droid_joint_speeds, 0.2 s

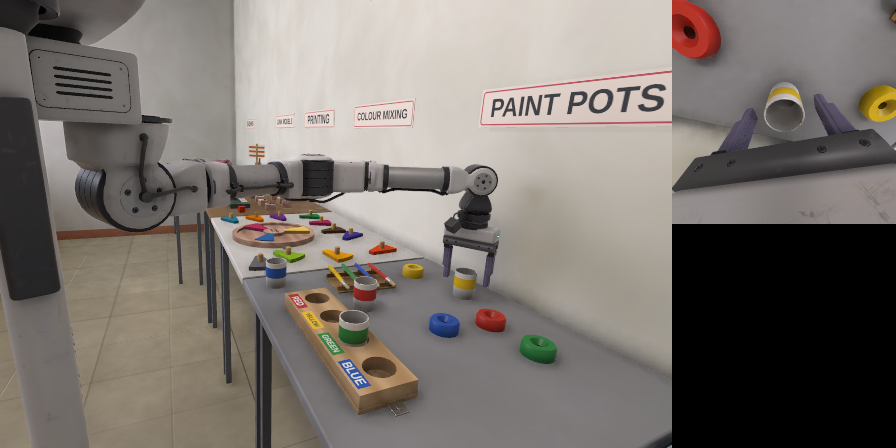R joints -8 91 90 55 89 91 122, 873 -227 829, 0 -1 -100, -19 98 -1, 80. Torso joints 559. Base. Camera 97 -594 1130, 67 70 -23, 73 -68 5

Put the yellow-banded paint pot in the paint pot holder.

[0.00, 0.00, 0.00, 0.00, 0.00, 0.00, 0.00, 0.59, 0.000, 0.000, 0.000, 0.00]
